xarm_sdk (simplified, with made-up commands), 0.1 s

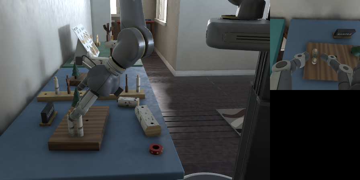R 527 368 123, 63 18 -75, 30 -96 2, 31, tips 0 -28 176, 30 123 158, 0 26 178, -30 124 158. Camera 164 927 438, 28 -89 -36, -96 -30 0
arm.set_servo_cartesian([527.0, 368.0, 123.1, 178.6, -41.1, 18.1])
arm.set_gripper_position(171)
arm.move_thumb(0.0, -28.2, 176.0)
arm.move_index(30.3, 123.2, 158.2)
arm.move_middle(0.0, 25.7, 178.3)
arm.move_ring(-30.3, 123.6, 157.8)

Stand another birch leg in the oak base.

arm.set_servo_cartesian([522.5, 357.9, 146.1, 178.5, -40.9, 18.1])
arm.set_gripper_position(170)
arm.move_thumb(0.0, -28.3, 176.1)
arm.move_index(30.3, 124.3, 157.2)
arm.move_middle(0.0, 25.5, 178.4)
arm.move_ring(-30.3, 124.3, 156.8)
